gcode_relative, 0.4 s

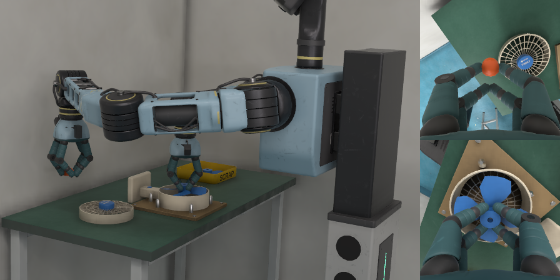R 418 -49 66, -1 0 -100, 79 61 -1, 5, tips 19 -9 130, 19 12 130, -19 10 130, -19 -11 131. L 580 228 128, 0 0 -100, -42 -91 0, 19, tips 18 18 131, 19 -17 130, -19 -7 127, -19 6 127. Base. Camera -572 1534 532, 49 -85 -18, -86 -51 4

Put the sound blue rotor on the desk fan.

T1 G91 G1 X0.0 Y0.4 Z-9.9 A0.0 B0.0 C0.0 S0.0
T2 G91 G1 X0.0 Y0.0 Z0.0 A0.0 B0.0 C0.0 S4.8
